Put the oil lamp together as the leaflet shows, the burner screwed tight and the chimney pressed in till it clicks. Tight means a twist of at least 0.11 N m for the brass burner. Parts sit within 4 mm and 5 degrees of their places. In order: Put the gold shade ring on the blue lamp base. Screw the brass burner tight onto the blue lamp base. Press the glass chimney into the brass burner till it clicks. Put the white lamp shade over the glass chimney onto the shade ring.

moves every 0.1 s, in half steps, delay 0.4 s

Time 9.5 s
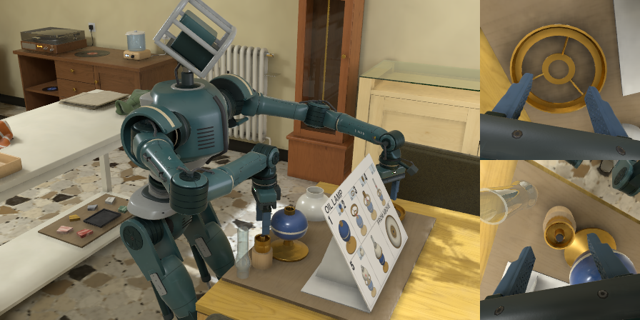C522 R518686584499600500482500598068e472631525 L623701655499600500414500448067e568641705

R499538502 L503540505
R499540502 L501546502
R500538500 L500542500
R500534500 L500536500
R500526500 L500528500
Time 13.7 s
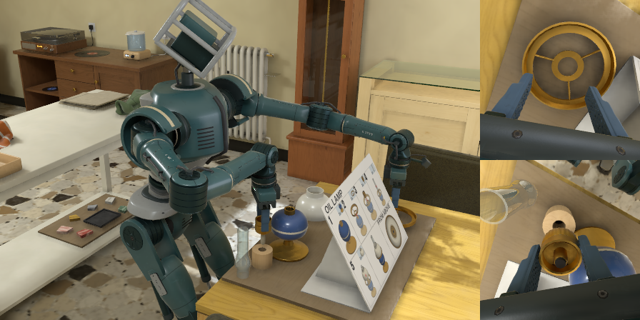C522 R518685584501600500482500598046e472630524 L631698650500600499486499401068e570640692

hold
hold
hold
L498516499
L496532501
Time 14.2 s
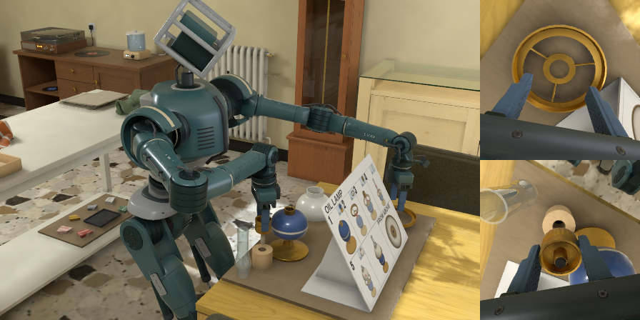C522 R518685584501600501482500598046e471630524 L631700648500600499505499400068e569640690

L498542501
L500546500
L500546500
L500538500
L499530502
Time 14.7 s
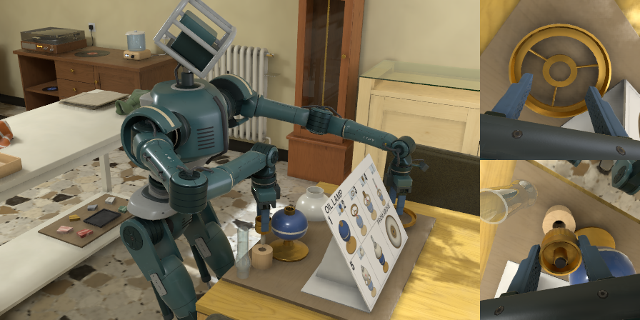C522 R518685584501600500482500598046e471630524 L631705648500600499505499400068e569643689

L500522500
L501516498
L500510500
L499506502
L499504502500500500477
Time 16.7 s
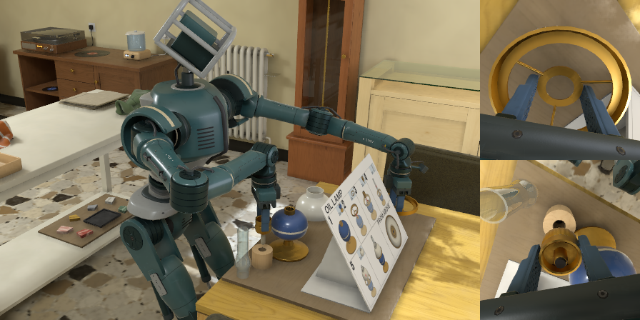C522 R518685584501600500482500598046e472630525 L631704648500600499505499400055e569642690

hold
L499500498
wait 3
R501478496 L496492505
R502456486 L490482512
R506440462 L478470527
R510436441 L461462541
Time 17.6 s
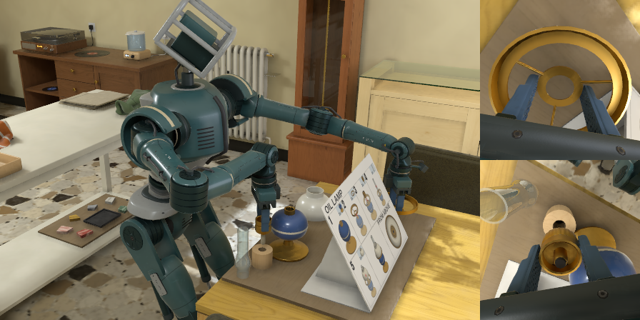C522 R518685584501600500482500598046e472630525 L631704648500600499504499400055e569642690

R502448426 L444460553e492482602
R491466423 L430458555e483480605
R488480440 L419458552
R491488464 L413462544
R499492483 L410468533
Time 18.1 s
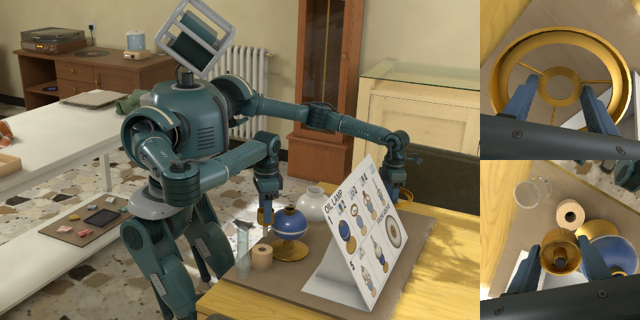C522 R519674576501600500482500598046e467624522 L626699653500600500504500400055e569641703

L405472521
R500500500 L401474505
L401474489
L404476473
L409478460
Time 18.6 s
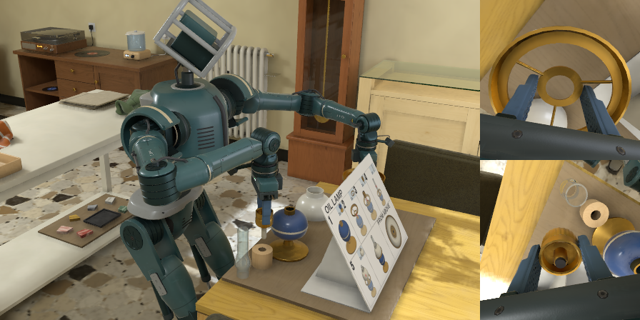C522 R517668563501600500482500598046e456622519 L601688666500600500504500400055e561636731

L416480445
L420480436
L426480429e531502434
L432482425
L437482422
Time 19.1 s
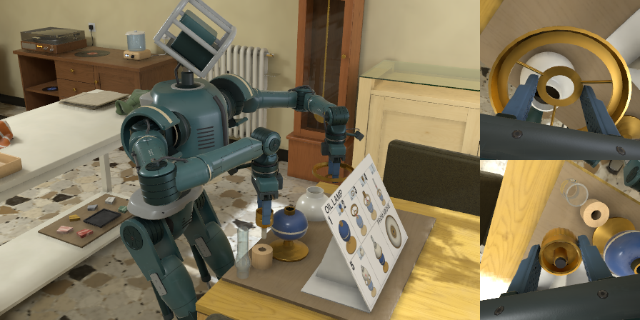C522 R517668563501600500482500598046e456622519 L577682661500600500504500400055e560636733

L440482419e526490408
L445482414e522474400
L450482411e513482396
L455484410e503486393
L457486409e498470402
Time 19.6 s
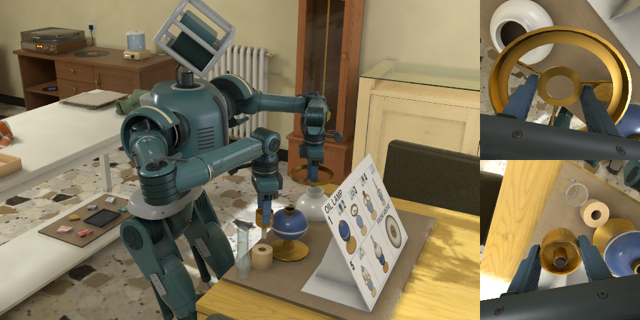C522 R517668563501600500482500598046e457622519 L556677640500600501504501400055e569636709

L461492410e491470406
L466498416e484484410
L475512435
L485520456
L494522478
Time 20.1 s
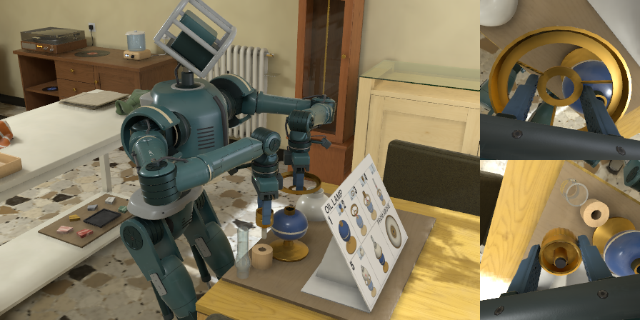C522 R517668563501600500482500598046e457622519 L544673617500600502504502400055e570631686

L498520493
L500512500
hold
hold
hold
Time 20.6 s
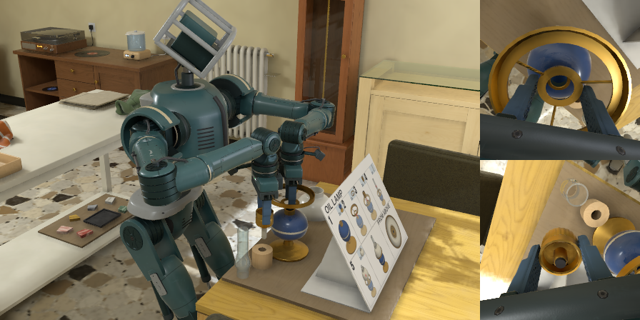C522 R517668563501600500482500598046e457622519 L539677602500600501504501400055e567631670

L499500502
L501504504
L501508504
L499508502
L500510500
L500510500
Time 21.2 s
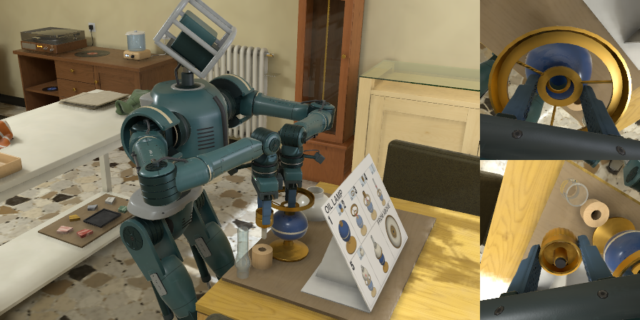C522 R517668563501600500482500598046e457622519 L539678602500600501504501400055e567631670

L500512500
L499512502
L499510502
L500510500
L501508498
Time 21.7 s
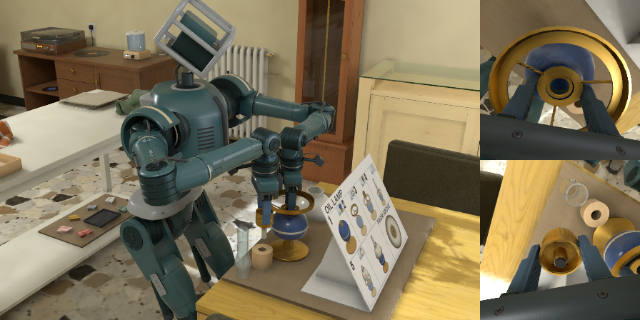C522 R517668563501600500482500598046e457622519 L539681602500600501504501400055e567633671

L500506500
L500502500
hold
hold
L500500500502500501514
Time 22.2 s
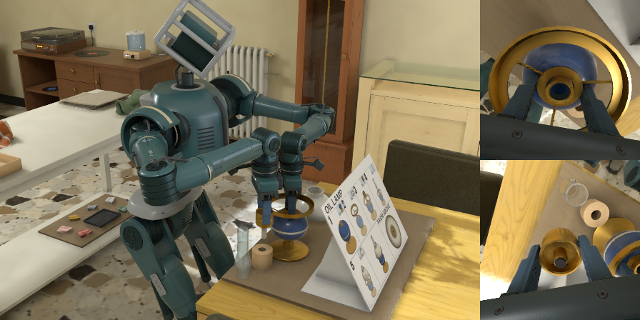C522 R517668563501600500482500598046e457622519 L539684602500600501504501400055e567634671

L500500500502500501513
L500500500500500500500
hold
L500492500
L500478500
L500462500
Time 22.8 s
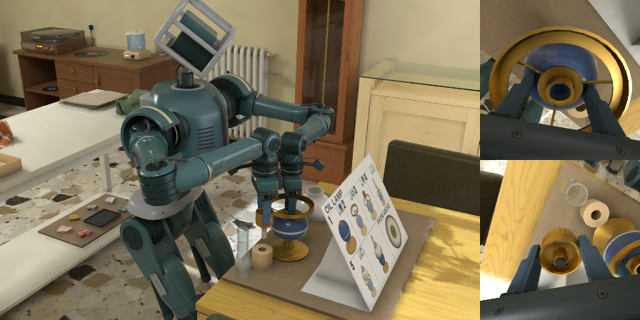C522 R517668563501600500482500598046e457622519 L539684602500600502504502400068e567634671

L500450500
L506448508499498504517
L516454525499496510500
R501492502500498500500 L529464545500492515500
R504478507500496500500 L541474561500488521500
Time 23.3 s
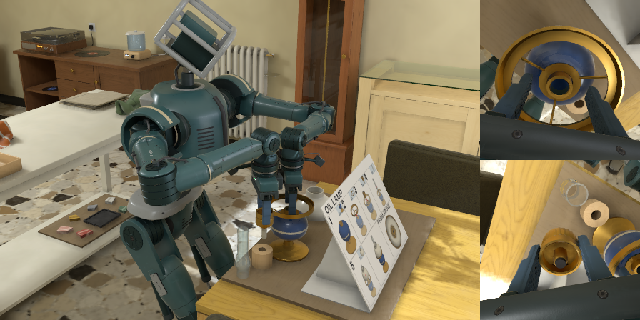C522 R517668563501600500482500598046e457622519 L539678603500600501504501400068e567630670

R513466520500488500500 L546484571499486525500
R523456538499478502500 L547492576497486526500
R530456554499474502500 L547498576495486526500
R537464567500472500500e570474530 L547504576495484526500
R542474574501470498500e575478538 L546508573497484526500
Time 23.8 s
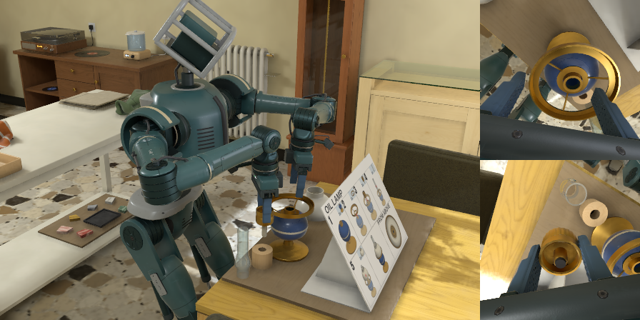C522 R518665564501600500480500598046e459621520 L546667613486599500511501401085e571630687

R543484576501470498500e575482544 L544510573495486526500
R544494579502472501500 L544514573493486525500
R546506581502474501500 L542518572493486525500
R540518573501478498500 L541520570493486525500
R530530556501486498500 L541522570493484525500
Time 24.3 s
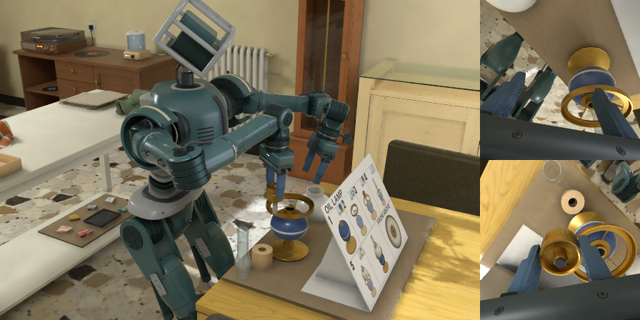C522 R526656579500600500457500590046e474615526 L557667632465593492524500403085e569634709

R519532535500492500500 L538526571491484524500
R508528515 L534530570489486524500
R501518502 L531536567490486522500
L528542562490486522500
R500500500 L517542550490488520500
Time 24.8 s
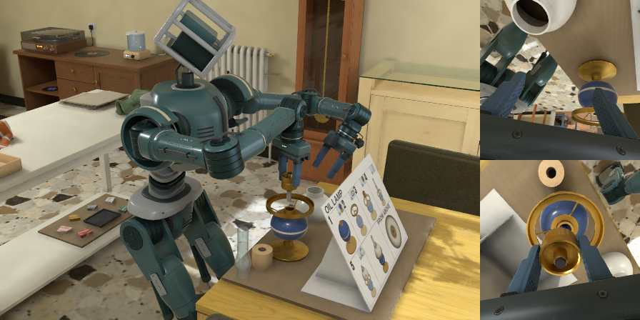C522 R537659599500600500439500579046e492616540 L569672652446581478537500407085e562637728

L503540534492490514500
L492532514496494507500
L487522501
L489512495
L495506496
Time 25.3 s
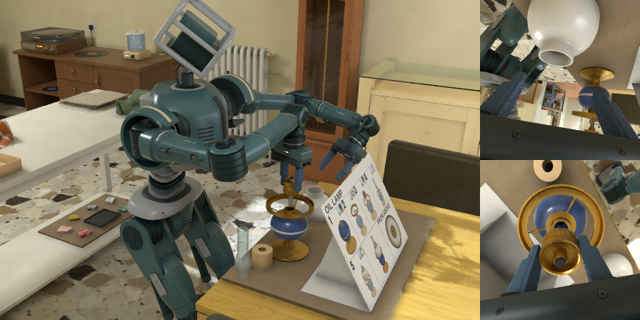C522 R538663601500600500437500578046e494618541 L577682669434565462550499413085e556641738

hold
hold
hold
R498510501501498498500
R496522501
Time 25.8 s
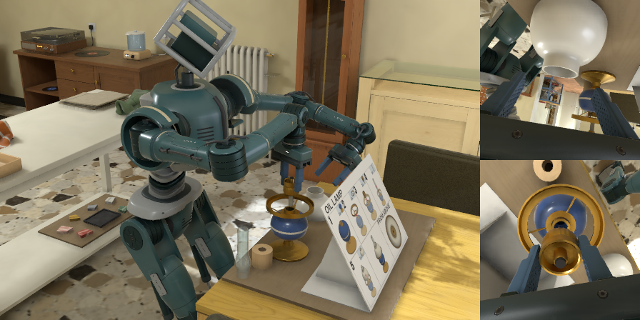C522 R538663601500600500437500578046e494618541 L575687671433562459552499415085e554642740

R498532499
R500536500
R500534500
R500528500
R498520499
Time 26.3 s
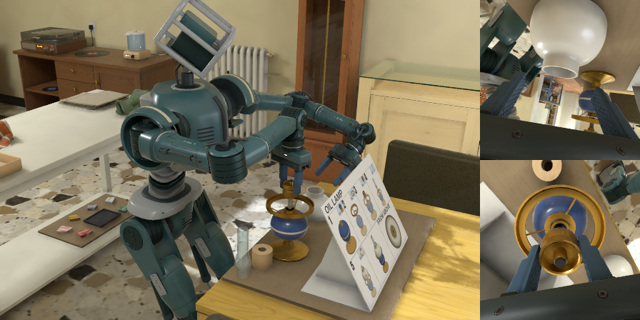C522 R538667601501600500437500577046e494620540 L575687670433562459552499415085e554642740

R498516499
R500512500
R500508500502506501500
R500502500500530500500
R500502500500560500500
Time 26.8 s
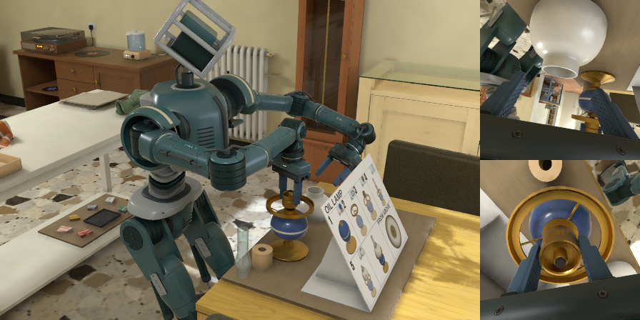C522 R538674601501600500437500578046e493624540 L575687670433562459552499415085e554642740

R500502500501586502500
R498502501501604502500
R498502501501612502500e501494502 L500500500
R498502501501612502500
R499502502501610502500
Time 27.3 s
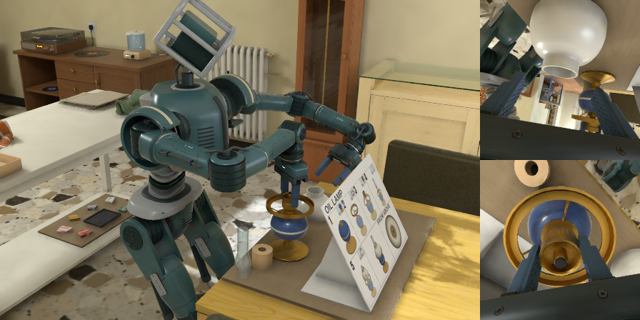C522 R538675601501600501464500593046e493624540 L575687670433562459552499415085e554642740

R499502502501610502500
R499502502501612502500
R499502502501612502500
R499502502501612502500
R499502502501610502500
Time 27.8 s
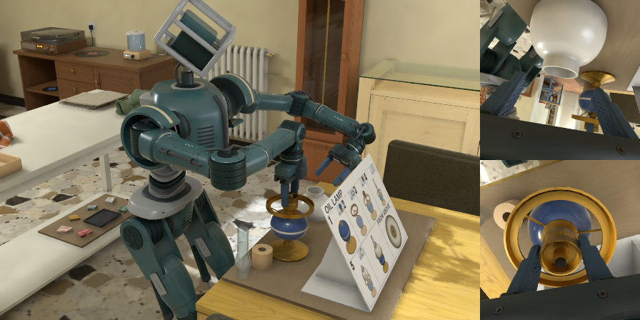C522 R538675602501600500563499578046e494623540 L575687670433562459552499415085e554642740

R499502502501610502500e500498500
R499502502501612502500
R499502502503612503500
R499502502503610503500
R499502502503610503500
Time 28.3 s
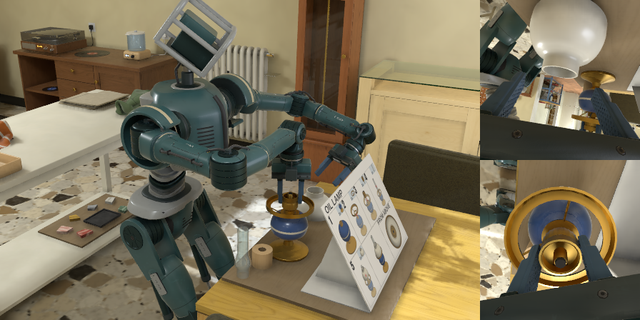C522 R538675602502600500596498473046e494623541 L575687670433562459552499415085e554642740

R499502502503612503500e501494502
R499502502503612503500
R499502502503610503500
R499502502503610503500
R500502500504610501500
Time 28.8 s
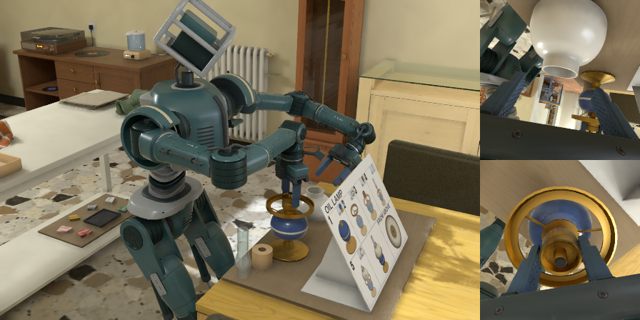C522 R539675601502600500533499406046e494623541 L575687670433562459552499415085e554642740

R500502500504596501500
R499502502502574501500
R499502502502542501500
R501502502502514501500
hold
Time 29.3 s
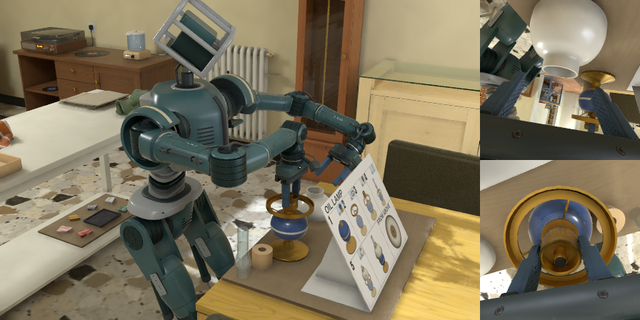C522 R539675601501600500436500423046e494621541 L575687670433562459552499415085e554642740

hold
R501502502502500501514
R501502502502500501511
R500502500
hold
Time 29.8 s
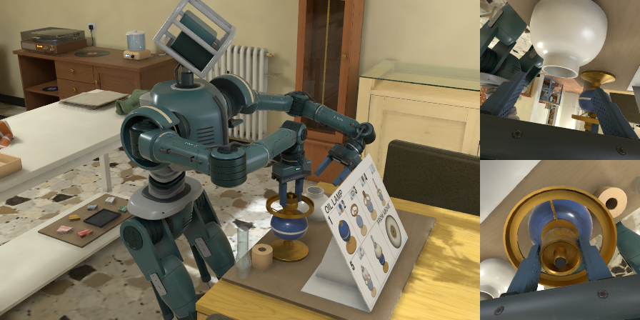C522 R538675601501600500418500443046e494621541 L575687670433562459552499415085e554642740

R500500500501482498500
R500500500499454498500
R498500499498424499500
R498500499500402500500
R498500499500392500500
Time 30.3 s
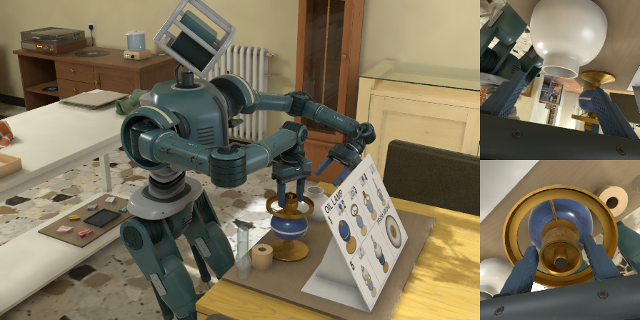C522 R538676601500600501419501442057e494622540 L575687670433562459552499415085e554642740

R498500499500388500500
R499498502500388500500
R502498501500388500500
R500500500500386500500e500496500
R500500500500386500500
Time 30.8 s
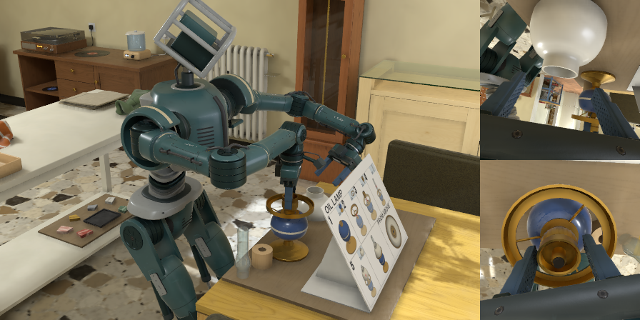C522 R538676601501600500488500401057e494622540 L575687670433562459552499415085e554642740

R500500500501388498500
R500500500502388499500
R500500500500388500500
R500500500500388500500
R500500500500388500500
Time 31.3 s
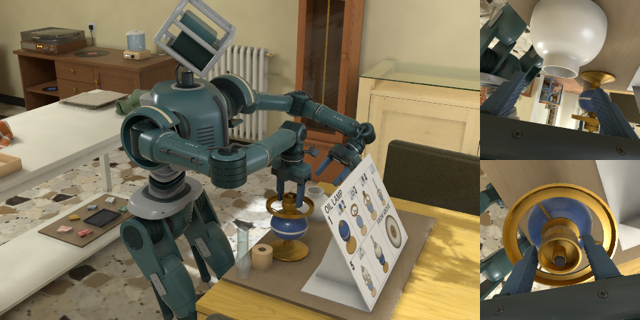C522 R538676601501600500587499451057e494623540 L575687670433562459552499415085e554642740

R500500500500388500500
R500500500500386500500
R500500500500386500500
R500502500500398500500
R500502500500414500500
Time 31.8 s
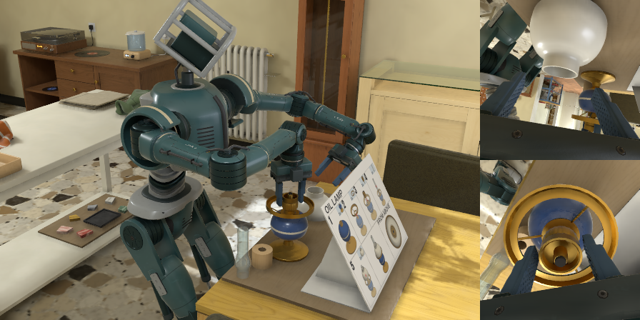C522 R538676601500600500585500553057e494624540 L575687670433562459552499415085e554642740

R500500500500440500487
R500498500500472500500
R500500500
hold
R501500498500518500500
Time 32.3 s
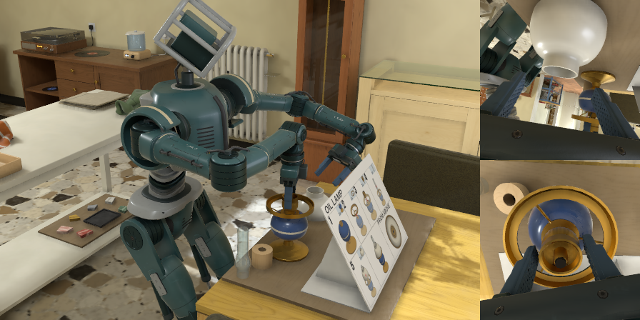C522 R538676601500600500515500599051e494624540 L575687670433562459552499415085e554642740

R501500498500546500496
R501500498500574500500e497492497
R501500498500596500500
R501500498500608500500
R501500498500612500500
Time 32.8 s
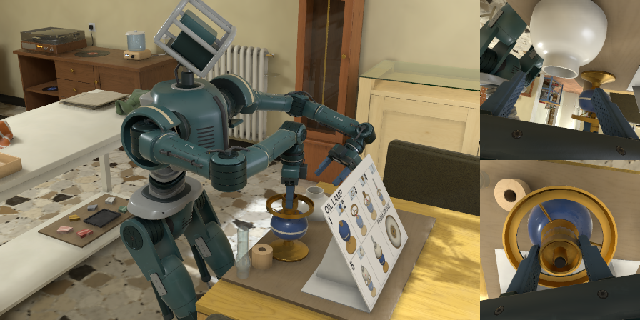C522 R538676601500600500521500598047e494624541 L575687671433562459552499415085e554642740

R501500498500614500500
R499500498499614502500
R499500498499612502500
R499500498499612502500
R499500498499612502500
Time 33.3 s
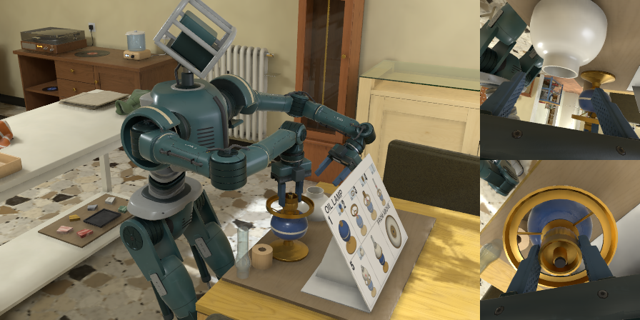C522 R538676601501600500592499540047e494623540 L575687671433562459552499415085e554642740

R499500498499612502500
R499500498499612502500
R499500498499612502500
R498500499499612502500e500490500
R498500499500612500500
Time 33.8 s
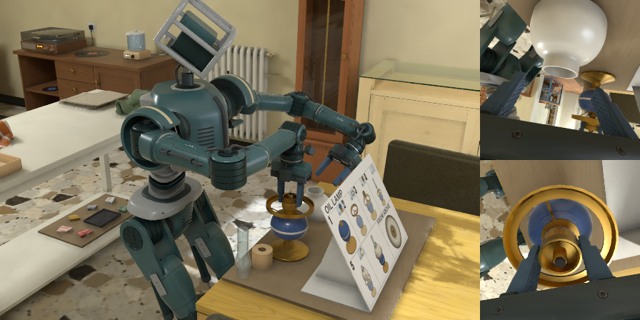C522 R538676601501600500580499440047e494623540 L575687671433562459552499415085e554642740

R498500499500612500500
R498500499499612502500
R498500499499612502500
R498500499500612500500
R498500499500610500500
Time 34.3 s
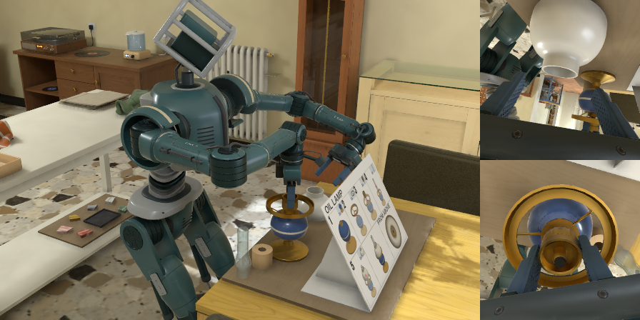C522 R538676601501600499486500401047e494622541 L575687670433562459552499415085e554642740

R498500499500610500500
R498500499500602500500
R498500499500588500500
R498500499500560500500
R500500500500526500500
